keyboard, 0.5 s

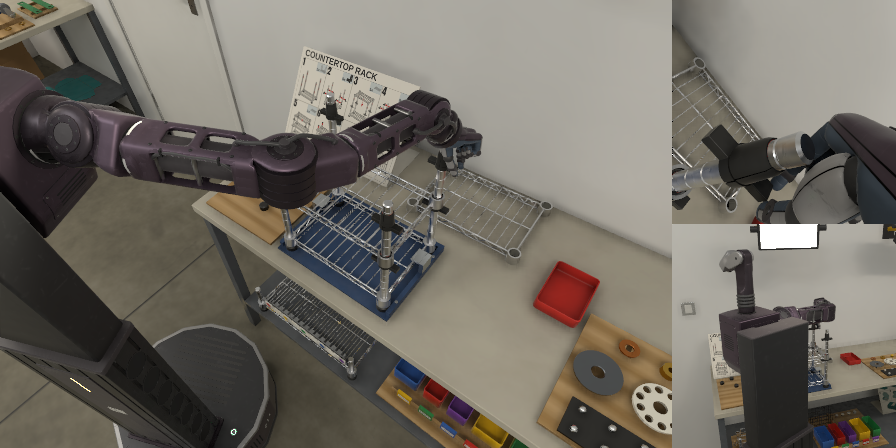R 212 609 651, 20 96 -17, 64 0 76, 5, tips 13 25 105, 14 50 106, 5 37 57, -8 35 51, -18 34 45. Base. Camera 934, -5 76 64, 100 6 0

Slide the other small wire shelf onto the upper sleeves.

> d11 r8 s8 z9 thumb 0 -4 -1 index -1 8 -1 middle 0 -1 3 ring 0 -2 2 little 0 0 1 B 0 0 -0.1
